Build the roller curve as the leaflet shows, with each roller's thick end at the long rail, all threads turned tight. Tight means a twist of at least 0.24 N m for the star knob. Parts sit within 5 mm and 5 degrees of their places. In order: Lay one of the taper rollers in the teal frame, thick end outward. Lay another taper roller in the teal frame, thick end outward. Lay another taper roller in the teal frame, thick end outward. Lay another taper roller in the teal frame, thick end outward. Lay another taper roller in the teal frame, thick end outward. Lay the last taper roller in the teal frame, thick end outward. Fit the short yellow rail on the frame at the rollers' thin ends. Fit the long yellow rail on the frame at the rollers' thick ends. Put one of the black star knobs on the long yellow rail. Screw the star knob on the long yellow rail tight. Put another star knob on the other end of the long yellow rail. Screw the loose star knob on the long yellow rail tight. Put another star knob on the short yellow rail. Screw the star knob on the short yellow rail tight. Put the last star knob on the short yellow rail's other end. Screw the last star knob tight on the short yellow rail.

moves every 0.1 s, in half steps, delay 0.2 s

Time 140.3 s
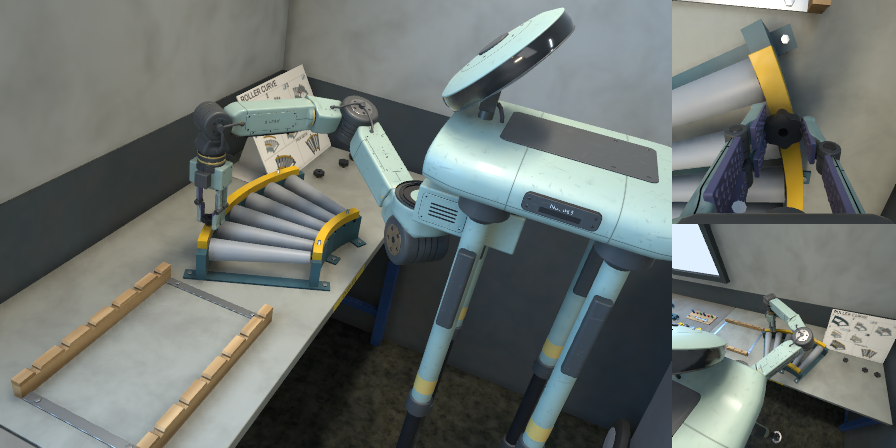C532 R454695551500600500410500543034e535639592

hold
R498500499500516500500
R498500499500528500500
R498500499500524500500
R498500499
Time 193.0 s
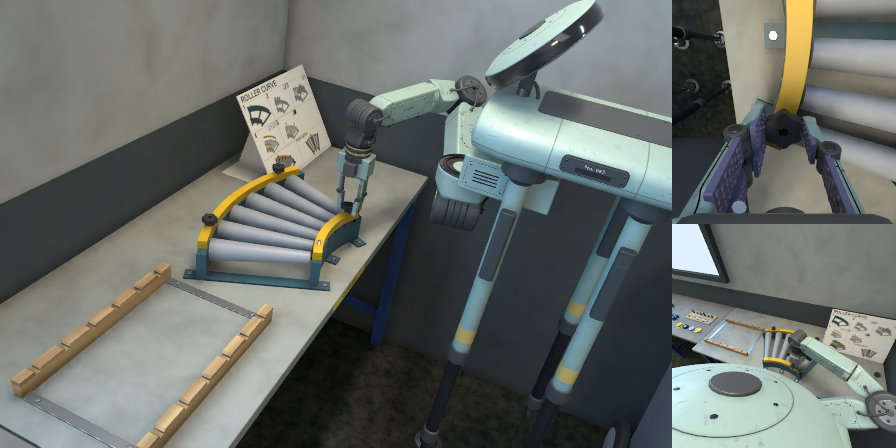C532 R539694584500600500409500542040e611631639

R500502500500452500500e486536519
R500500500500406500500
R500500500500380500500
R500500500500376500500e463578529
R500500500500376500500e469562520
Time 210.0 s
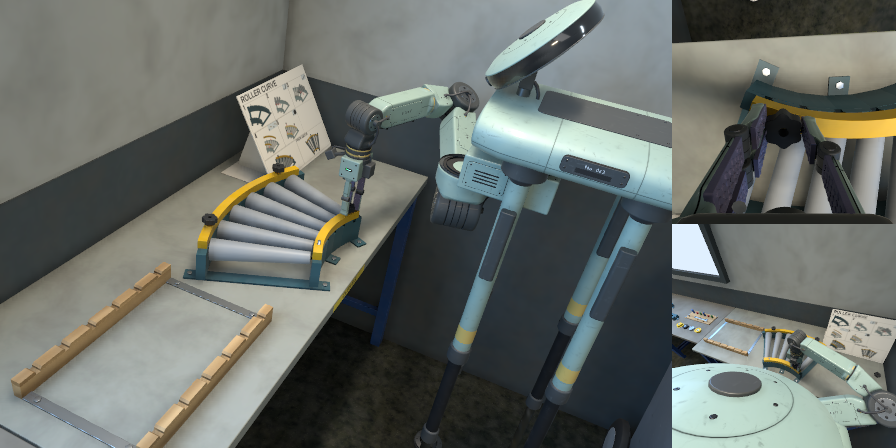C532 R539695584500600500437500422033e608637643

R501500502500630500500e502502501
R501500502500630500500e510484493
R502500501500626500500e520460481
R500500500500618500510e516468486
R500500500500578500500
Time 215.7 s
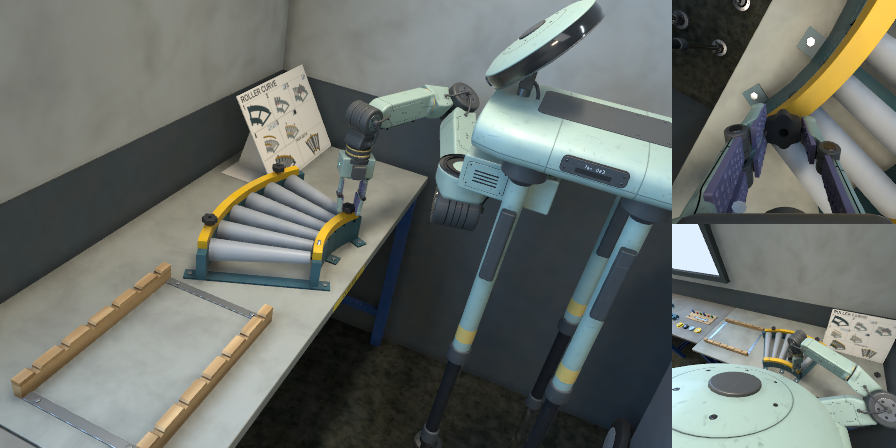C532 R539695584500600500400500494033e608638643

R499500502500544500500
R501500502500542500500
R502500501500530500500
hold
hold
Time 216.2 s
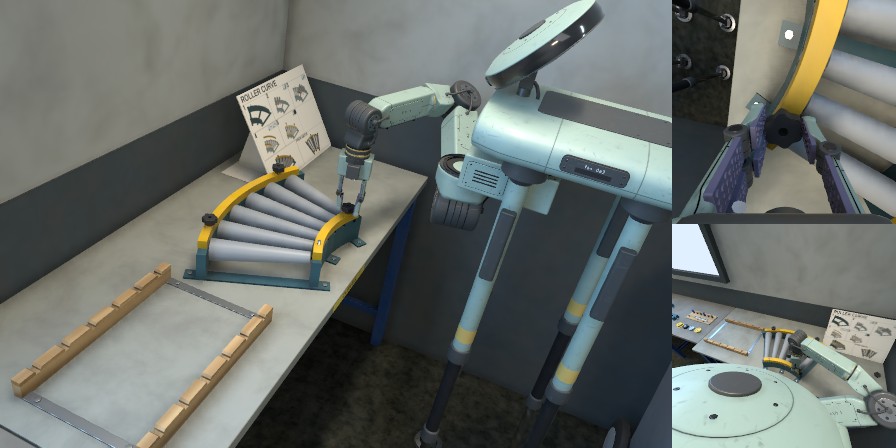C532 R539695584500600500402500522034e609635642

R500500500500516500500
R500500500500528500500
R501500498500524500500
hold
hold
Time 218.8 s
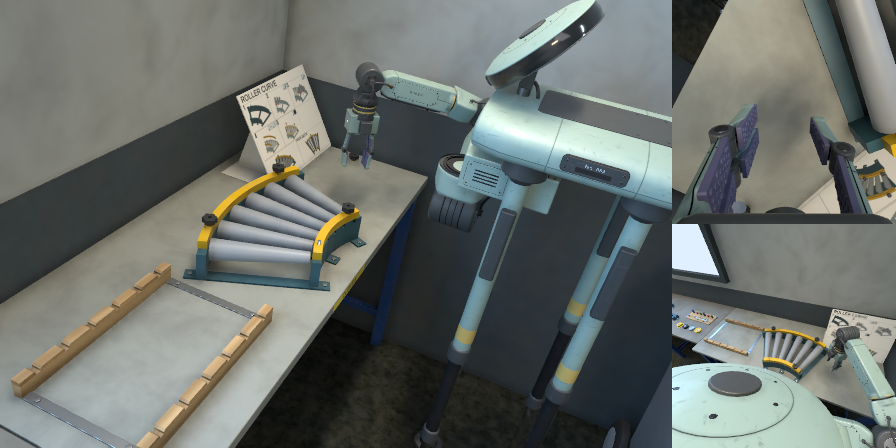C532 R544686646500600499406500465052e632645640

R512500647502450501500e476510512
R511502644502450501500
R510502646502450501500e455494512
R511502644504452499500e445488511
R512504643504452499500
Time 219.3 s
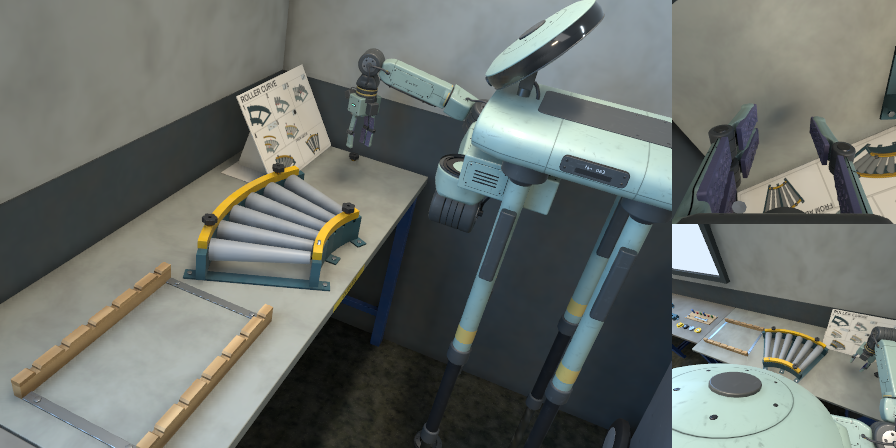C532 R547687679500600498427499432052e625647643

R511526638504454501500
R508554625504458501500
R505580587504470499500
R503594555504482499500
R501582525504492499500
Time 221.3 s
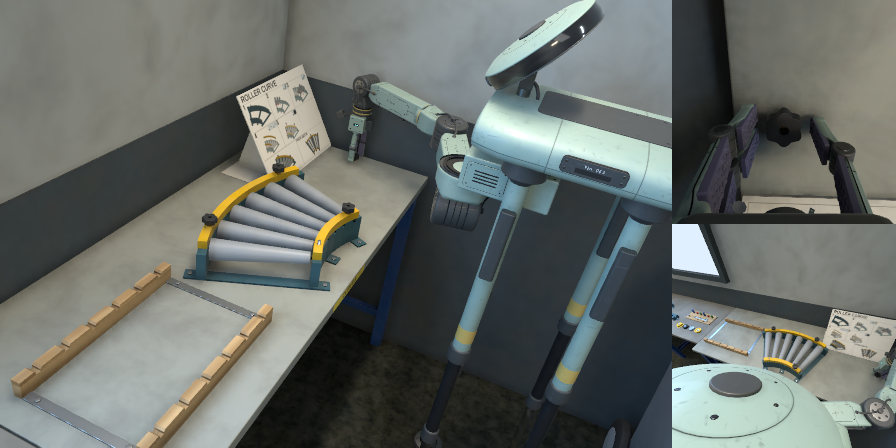C532 R550719717500600500464500407052e609663649

R500500500500500500472
hold
hold
hold
hold
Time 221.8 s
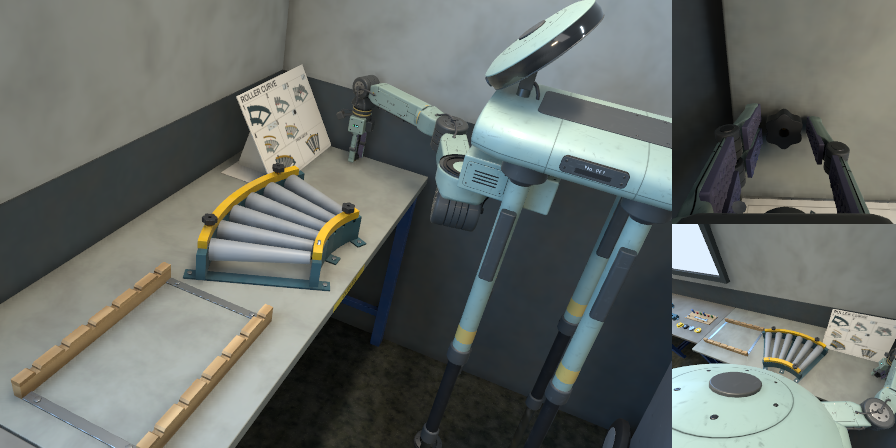C532 R550719717500600500464500407037e609663649

hold
hold
hold
hold
hold
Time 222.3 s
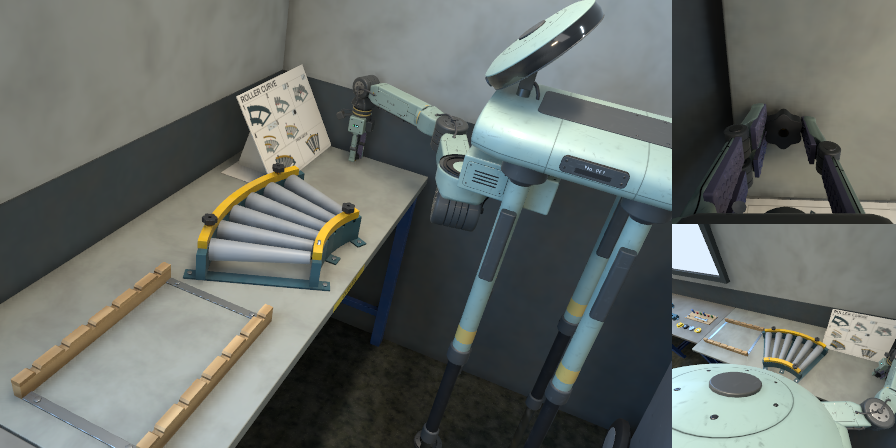C532 R550719717500600500464500407033e609663649

R500480500
R500458500
R499424496500496500500
R496398484500488500500
R492382454500466500500
R487388421501440498500
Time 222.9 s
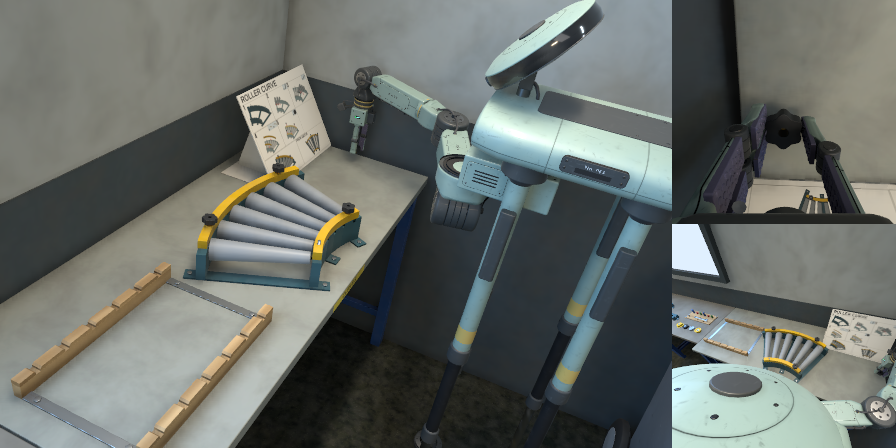C532 R549702715499600500469500405033e609657648

R483410391501418498500
R478438371498404499500
R478470365496398499500e551476483
R477490360496394499500e544480483
R476500356496392499500e537492488
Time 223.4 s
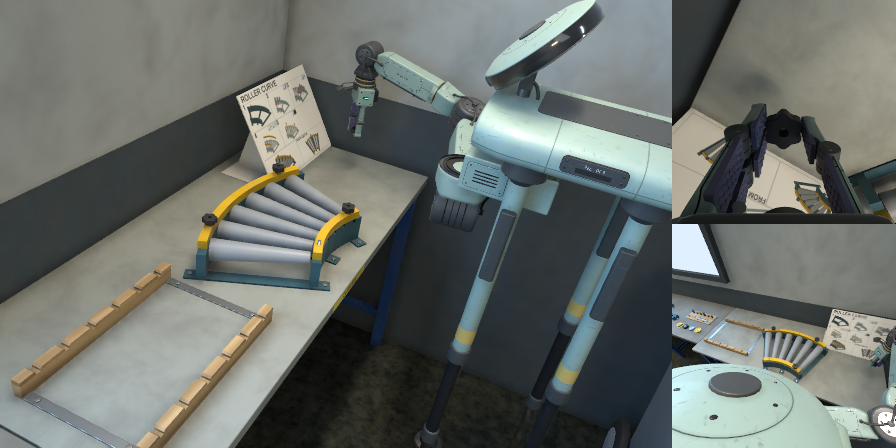C532 R545685689500600501535501406033e621646644

R476504358496392499500
R477502360496394499500e513508499
R477502360498394499500e505490495
R476500358498392501500e497488497
R475502360496394499500
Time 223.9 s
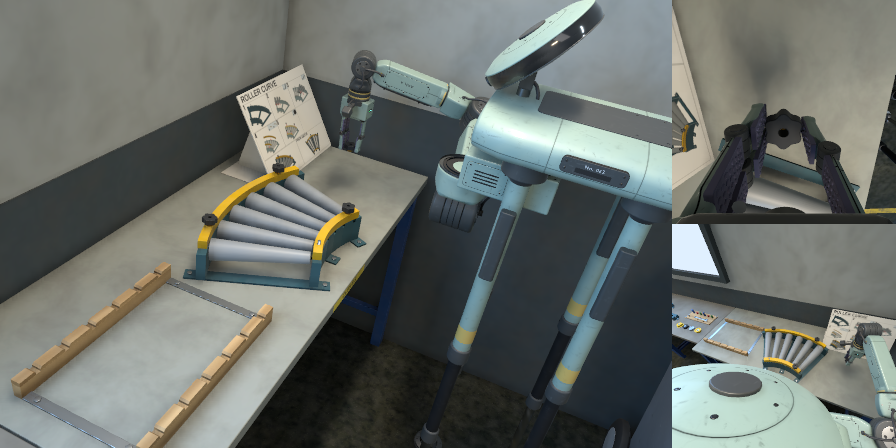C532 R539685653500600501596500473033e627644641

R475502360496394499500
R476502358498394499500e452510515
R476500358498394499500e448486508
R477500362498394499500e434482506
R475502360496394499500e416498511
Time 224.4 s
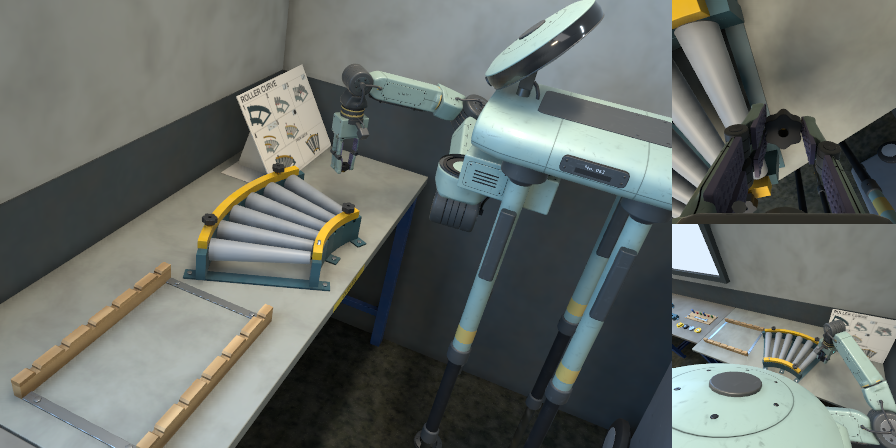C532 R534685618500600501580499560033e618643643

R476502358496394501500e395512512
R477502362498396499500e380512505
R475500360498394499500e366508495
R475502360498394499500e355508482
R476500358498394501500e350506466
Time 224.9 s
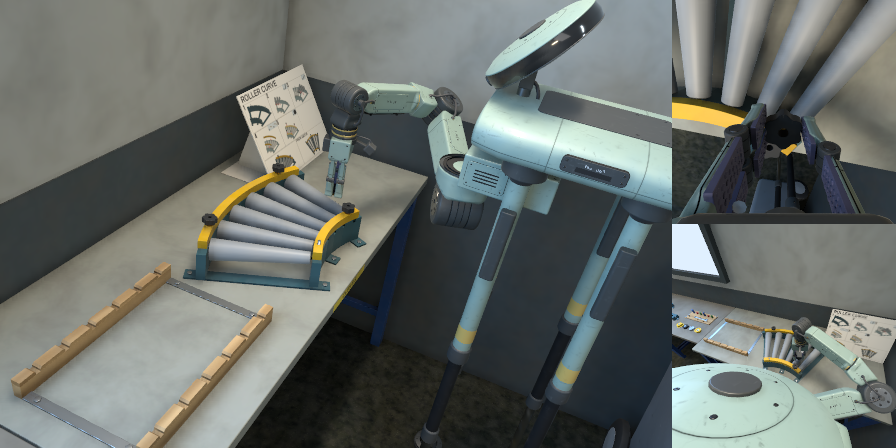C532 R528685584500600501500499600033e591643644

R477500360498396501500e350506451
R478502365498398499500e353506438
R480508386498414499500
R485516413498436499500
R491526450498462501500
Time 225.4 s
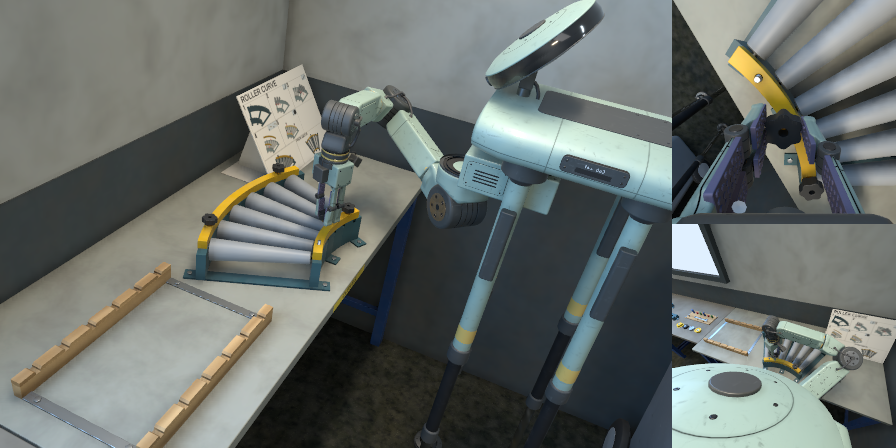C532 R522686548500600501419500559033e555644632

R495532480498484501500
R499522496
R500510500
hold
hold
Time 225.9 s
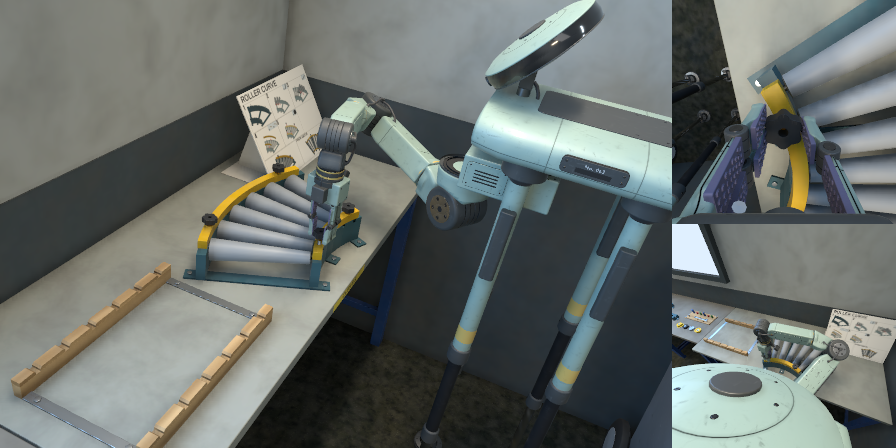C532 R521691544500600500413500549033e548648628

hold
R499500502
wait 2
R500504500
R500508500
R500510500
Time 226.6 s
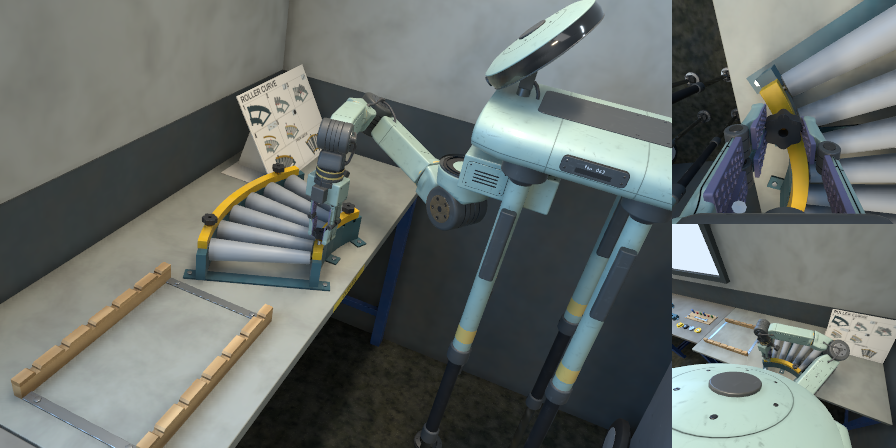C532 R521692544500600500413500550033e548648628

R500510500
R500508500
R500506500
hold
hold
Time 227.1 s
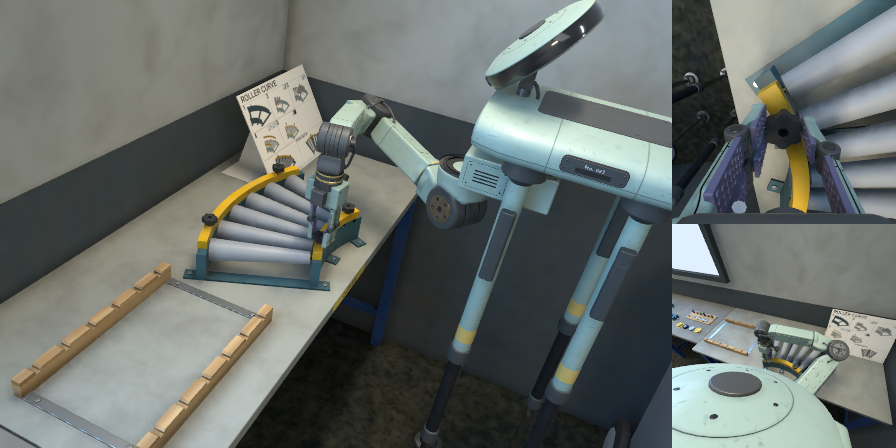C532 R521694544500600500413500550033e548649629

R500502500501548498500
R500502500501598498500e523448498
R500502500500624500500
R500502500500626500500e519464499
R500502500500626500500e511480499
R500502500500628500500e502494499
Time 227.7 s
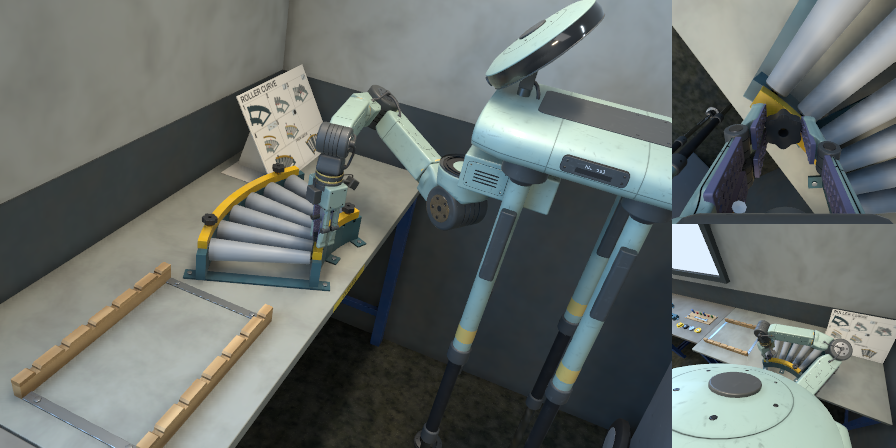C532 R521694544500600500460500592033e552639628

R498502499500626500500e499504502
R498502499498626499500e499506502
R498502499500624500500e499502502
R498502499500624500500e499500502
R498502499500626500500e502498501
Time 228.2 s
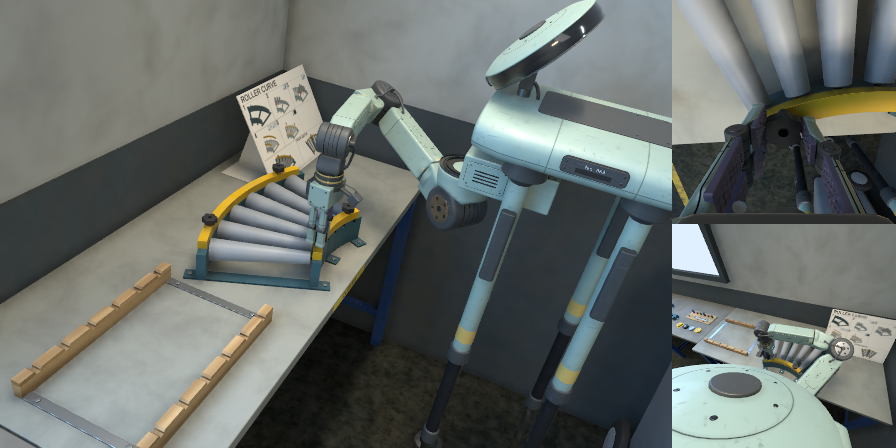C532 R521694544500600500564500577033e553639628

R498502501500624500500e500502500
R498502501500626500500e498510501
R498502501500628500500e502498501
R498502501500624500500e500500500
R498502501500624500500e498506501
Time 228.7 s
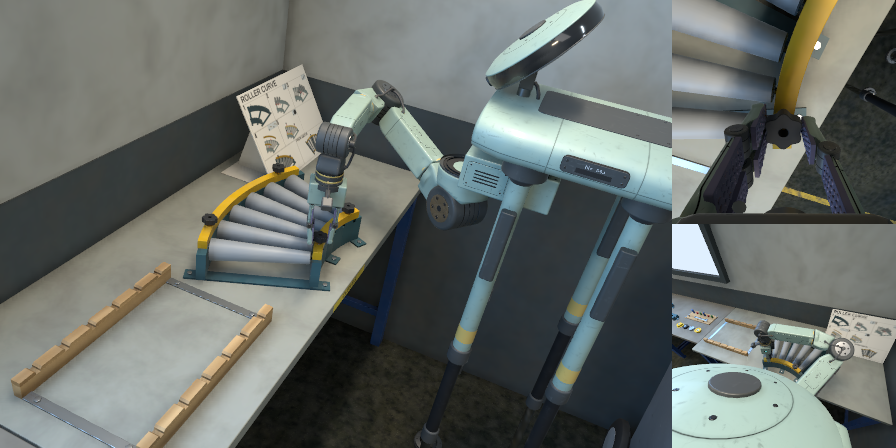C532 R521694544500600500597500476033e553639628

R498500501500624500500e498502499
R499500502500628500500e500502500
R499500502500626500500e501498498
R499500502500624500500e502496499
R499500502500626500500e498502499
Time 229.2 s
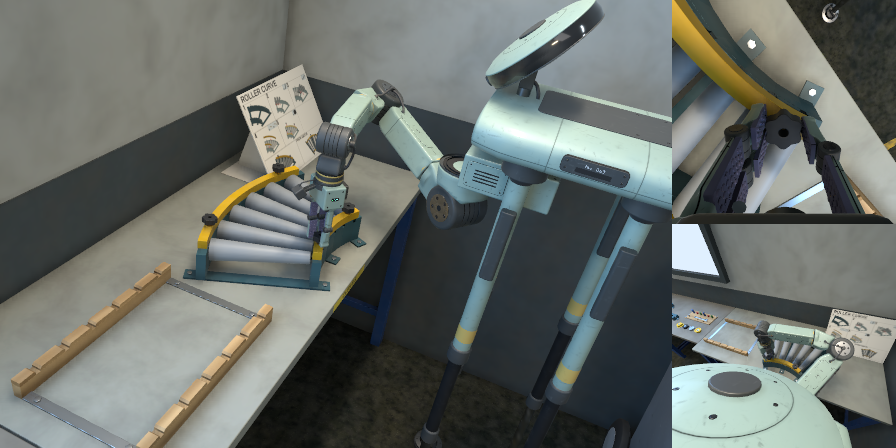C532 R521694544500600500524500403033e553639628

R499500502500626500500e496508501
R499500502500628500500e502498501
R499500502500628500500e502498501
R499500502500624500500e509484498
R499500502500616500500
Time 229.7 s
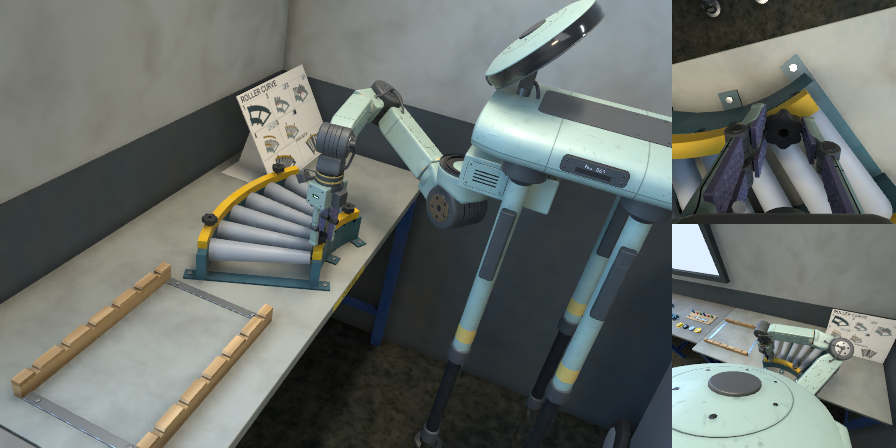C532 R521694544500600500417500445033e553638628

R500500500500578500500
hold
hold
R500500500500500500500
R500500500500500500510
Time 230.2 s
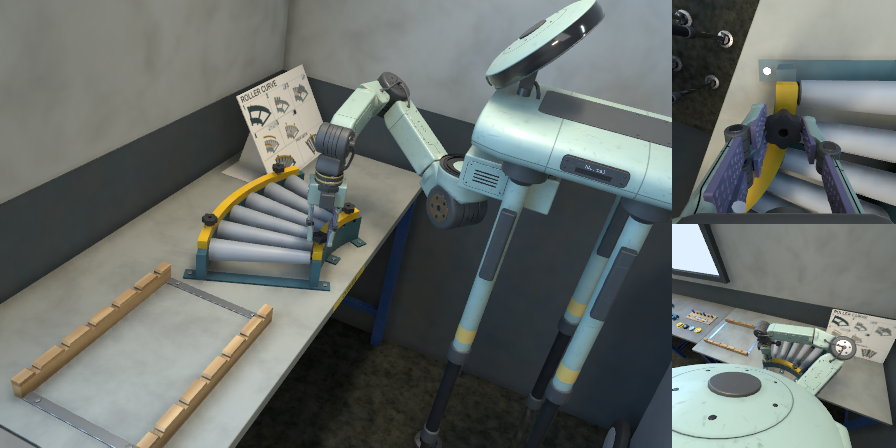C532 R521694544500600500400500497033e556632627

hold
hold
hold
R500500500500492500500
R500500500500452500500e486530506
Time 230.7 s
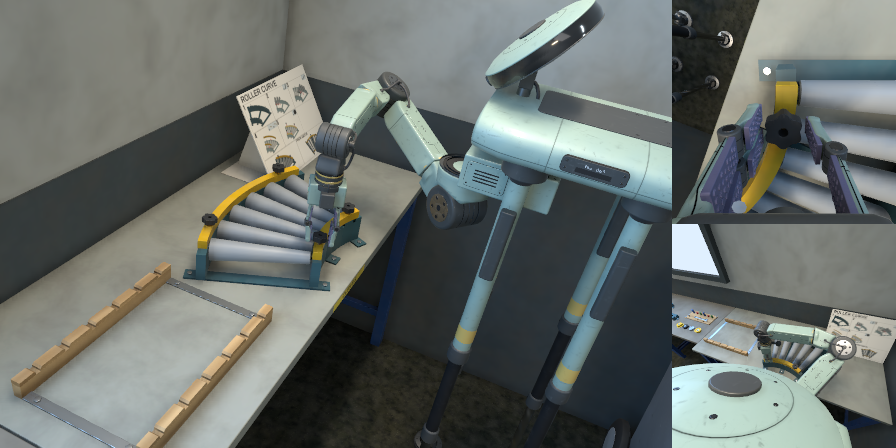C532 R521694544500600500400500497044e556632627

R500500500500406500500
R500500500500380500500e466568509
R499500502500378500500
R500500500500378500500
R500502500502378501500e486526498
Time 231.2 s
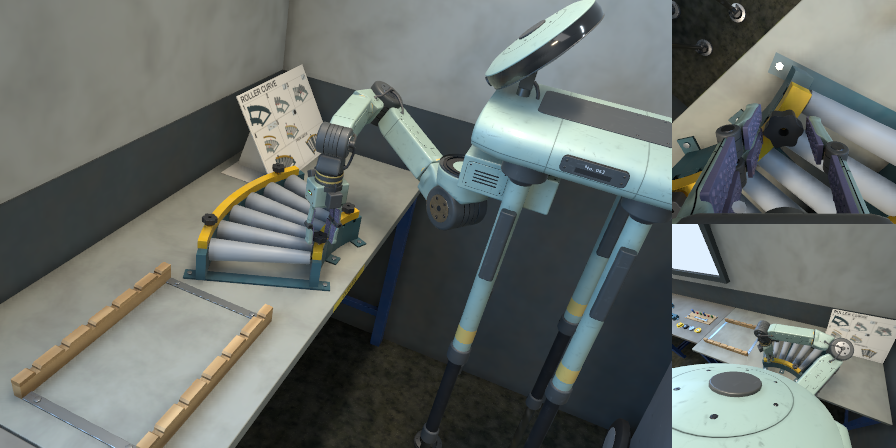C532 R521694544500600500430500428044e550645629

R500500500502374501500e494508498
R500500500500376500500e498504499
R500500500500374500500e502498501
R500500500500374500500e498504499
R500500500500374500500e502498501
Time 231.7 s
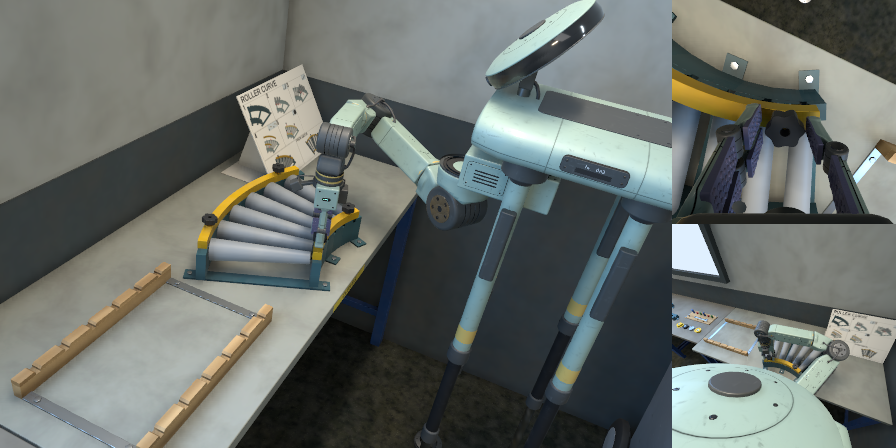C532 R521694544500600500531500405044e548649629

R500500500500376500500e504494501
R500500500500378500500e500500500
R500500500500374500500e502496501
R500500500500376500500e498504499
R500500500500376500500e500500500
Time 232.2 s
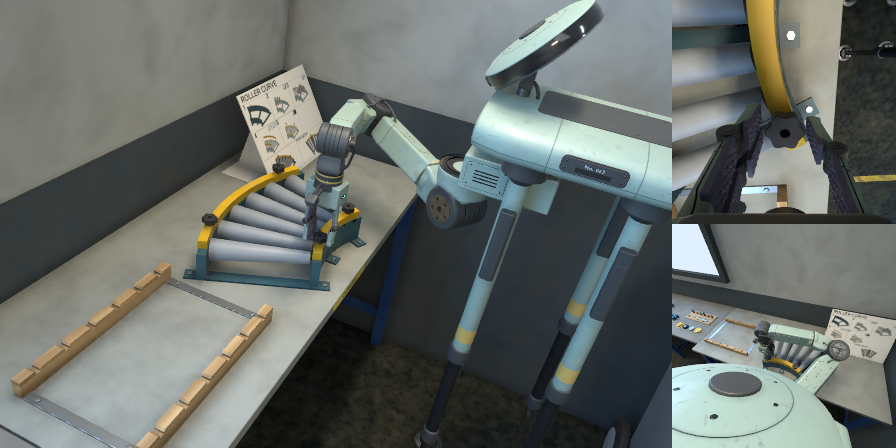C532 R521694544500600500596500473044e548649629

R501500498500374500500e498502499
R500500500500374500500e498502499
R500500500500376500500e500500500
R500500500500376500500e502496501
R500500500500376500500e502496501
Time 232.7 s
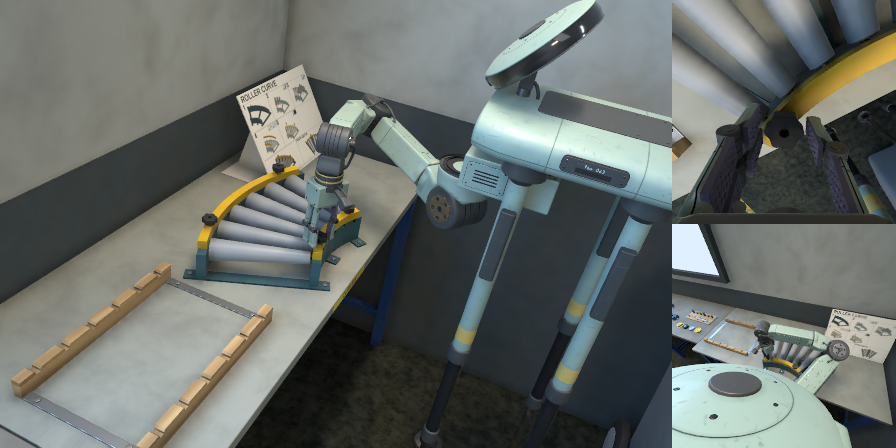C532 R521694544500600500559500581044e548649629

R500500500500374500500e502496501
R500500500500376500500e496506499
R500500500500382500480e502494501
R500500500500422500500e504488499
R499500502500468500500
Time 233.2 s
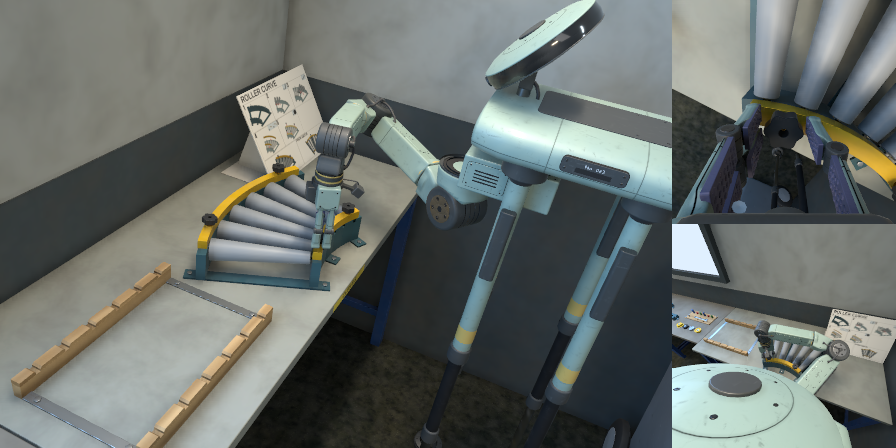C532 R521694544500600500466500594043e548649629

R500500500500494500500
hold
hold
R500500500500508500500
R500500500500550500500
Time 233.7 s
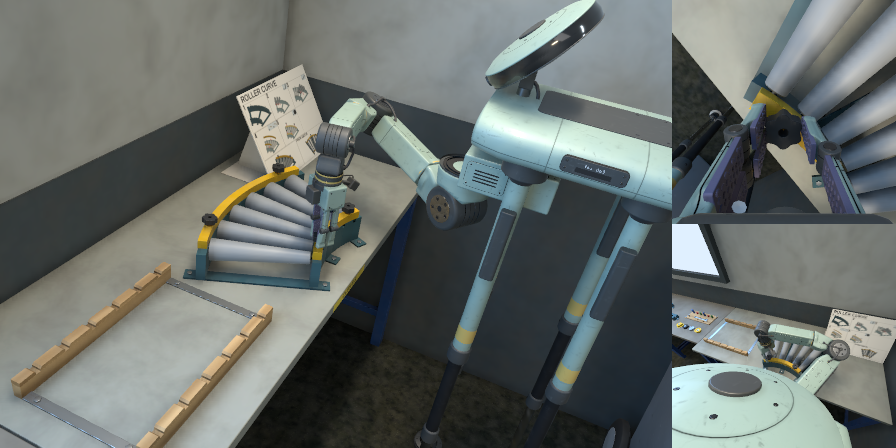C532 R521694544500600500445500584033e548647629

R500500500500596500500
R500500500500620500500
R500500500500624500500e519462497
R500500500500626500500e504492499
R500500500500626500500e500502500
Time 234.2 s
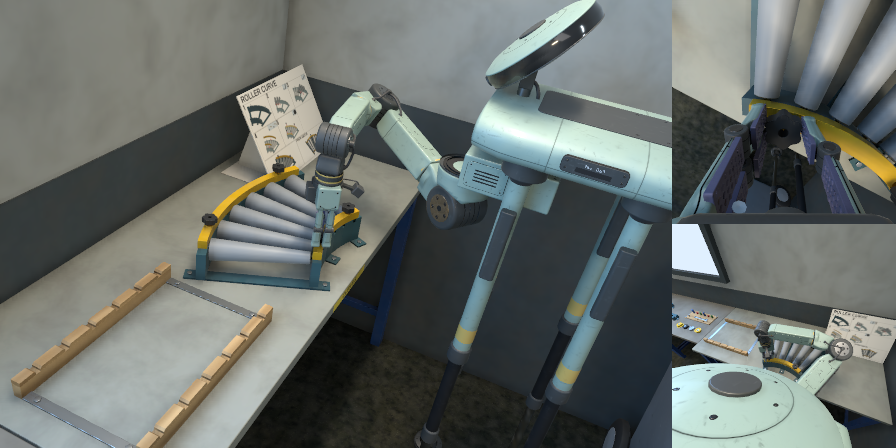C532 R521694544500600500508500600033e553638628

R500500500500626500500e500500500
R498500499500626500500e496508501
R498500499500628500500e501496498
R498500499500628500500e502494499
R498500499500628500500e500500500
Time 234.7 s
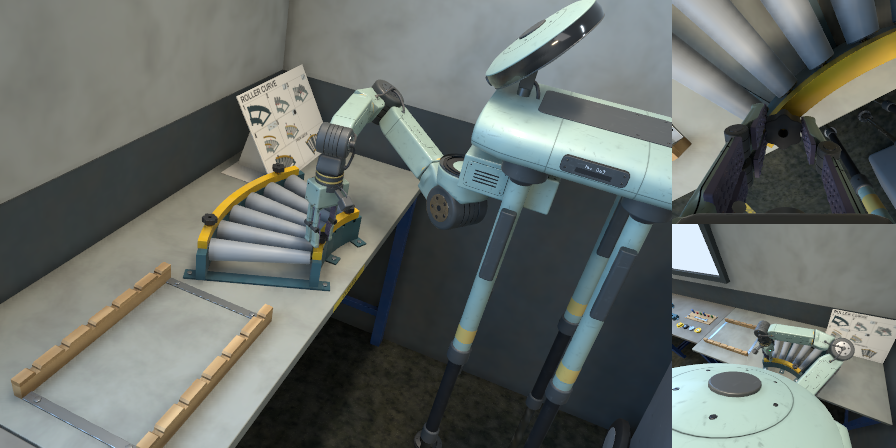C532 R521694544500600500593500537033e553639628

R498500501500628500500e498504499
R498500501500626500500e500500500
R498500501500628500500e496506501
R498500501500628500500e502496501
R498500501500628500500e502494499
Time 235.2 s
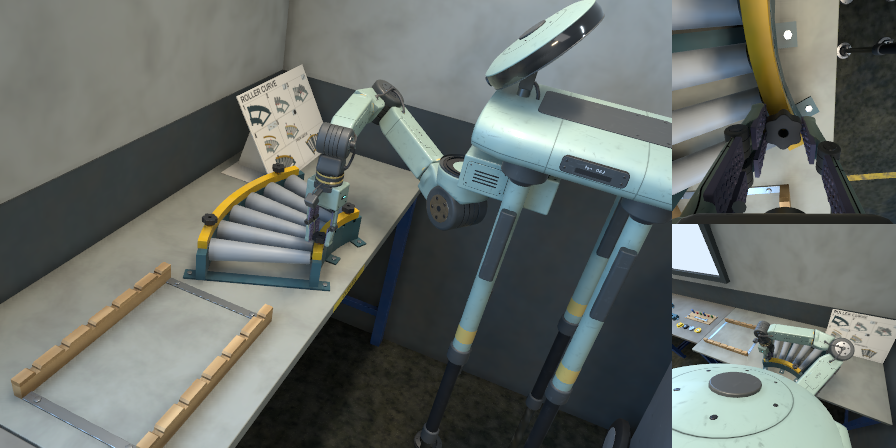C532 R521694544500600500566500425033e553639628

R498500501500626500500e499504502
R498500501500626500500e498504501
R499500502500626500500e500500500
R499500502500630500500e499506502
R499500502500628500500e504498501
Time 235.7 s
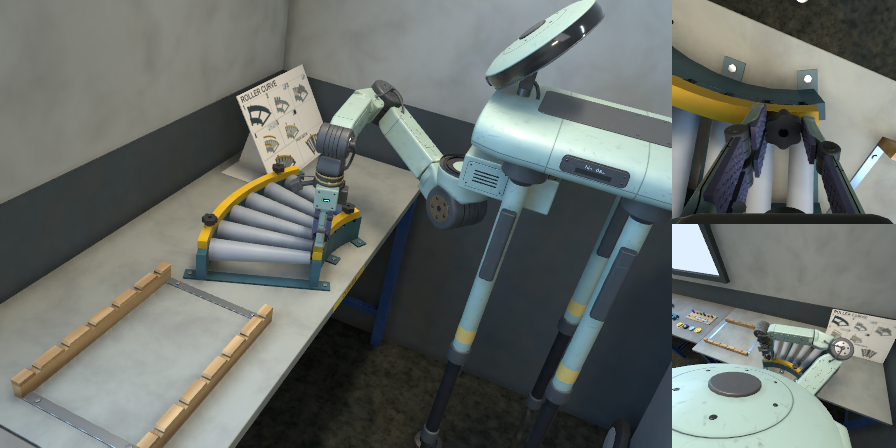C532 R521694544500600500461500408033e553638628

R499500502500626500500e504496501
R499500502500624500500e513476498
R499500502500618500510
R499500502500580500500
R500500500500532500500
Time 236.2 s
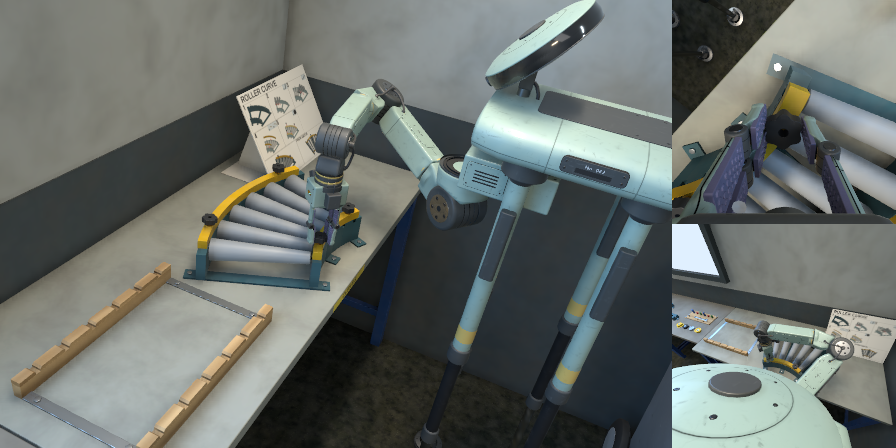C532 R521694544500600500402500482033e555634627

R500500500
hold
hold
R500500500500450500500e483534508
R500500500500400500500
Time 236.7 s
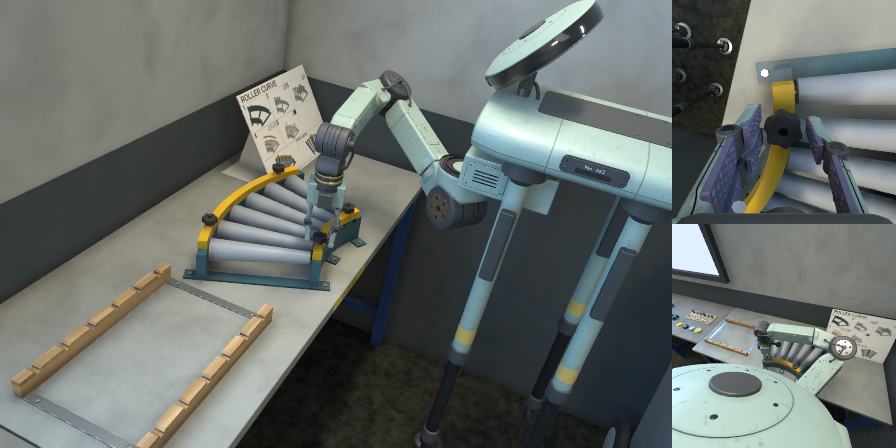C532 R521694544500600500400500507044e557631627

R500502500500376500500
R500500500500374500500e467564505
R500500500500372500500
R498500499500372500500e481536501
R500502500500374500500e490520499
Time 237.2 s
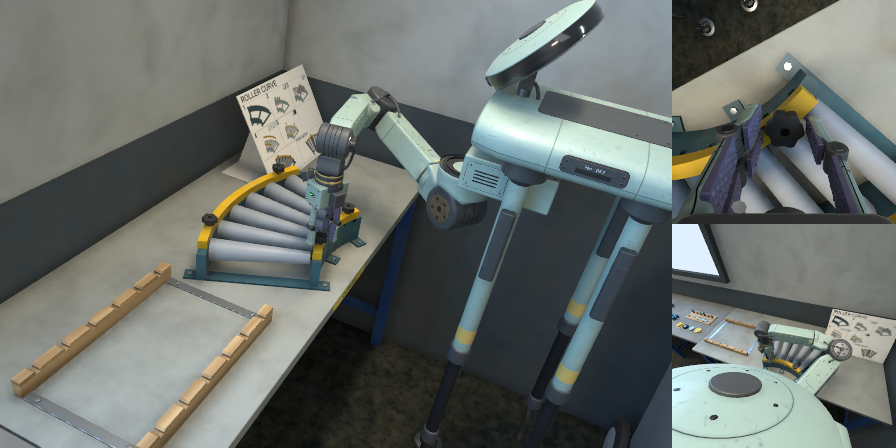C532 R521694544500600500450500413044e549647629

R500500500500372500500e498502499
R500500500500372500500e500500500
R500500500499374502500e502500501
R501500498499372502500e504494501
R500500500500370500500e500500500
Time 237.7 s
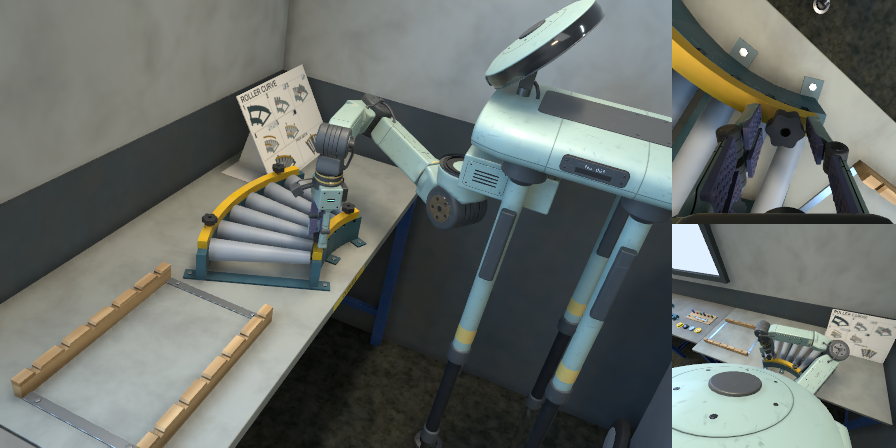C532 R521694544500600500546500411044e548649629

R500498500500372500500e500500500
R500500500500374500500e500502500
R500500500500374500500e500500500
R500500500500374500500e502496501
R500500500500370500500e500498500
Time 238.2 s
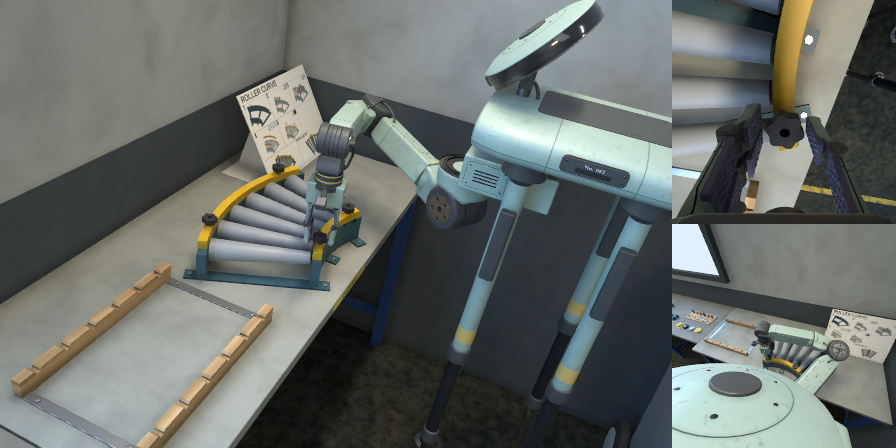C532 R521694544500600500599500514044e548649629

R500500500500372500500e498502499
R500500500500372500500e500500500
R500500500500372500500e500500500
R500500500500374500500e502496501
R500500500500372500500e502496501
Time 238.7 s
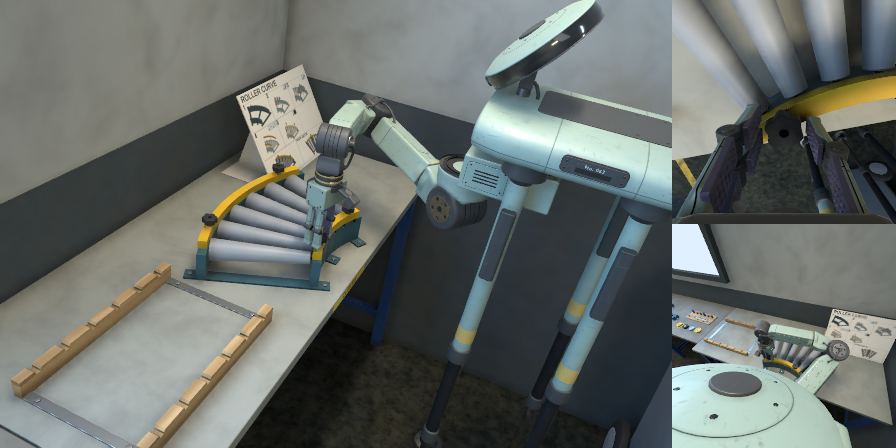C532 R521694544500600500530500595044e548649629

R500500500500374500500e498506501
R500500500500382500480e502494501
R500500500500420500500
Re506488502
R500500500
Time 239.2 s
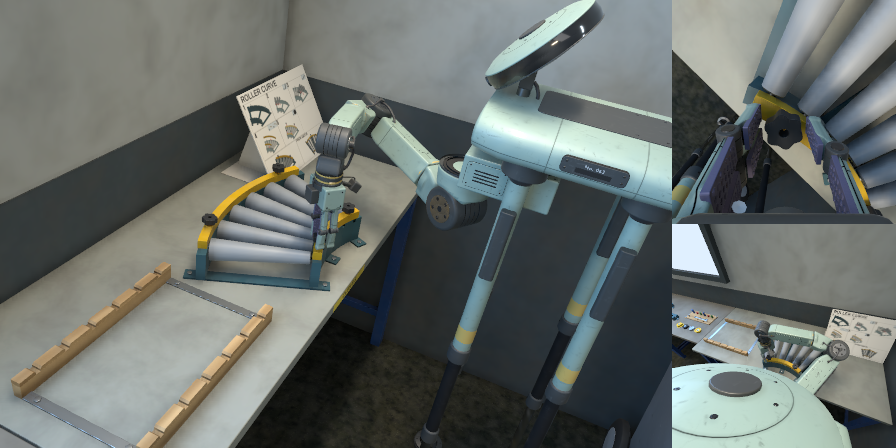C532 R521694544500600500444500583036e548648629

R500500500500500500500
hold
R500500500500508500500
R500500500500550500500
R500502500500596500500
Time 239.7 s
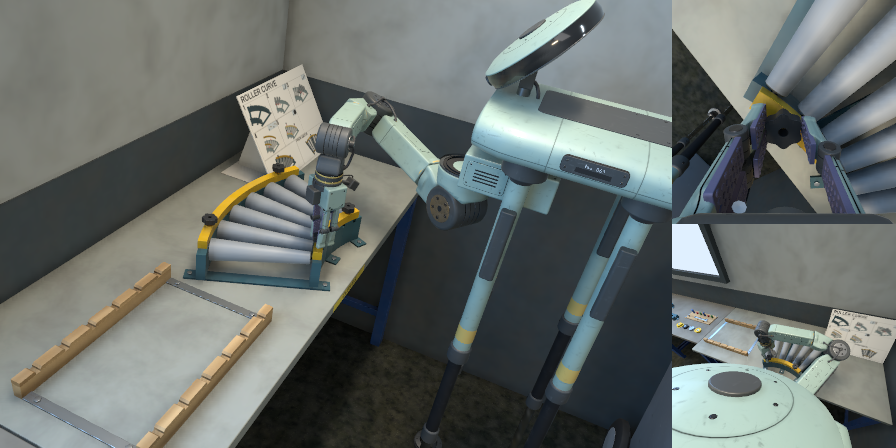C532 R521694544500600500447500585033e549647629

R500502500500622500500
R500502500500626500500e518466497
R500502500500626500500e504496499
R498502499500628500500e504494499
R498502499500628500500e500498500
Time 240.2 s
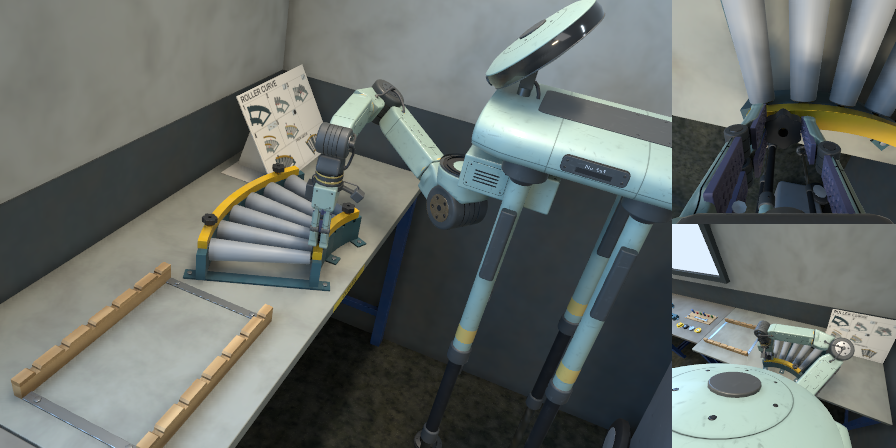C532 R521694544500600500538500593033e553639628

R498502499500628500500e498504501
R498502499500628500500e498502499
R498502501500628500500e500502500
R498500501500628500500e498506501
R498500501500628500500e502496499
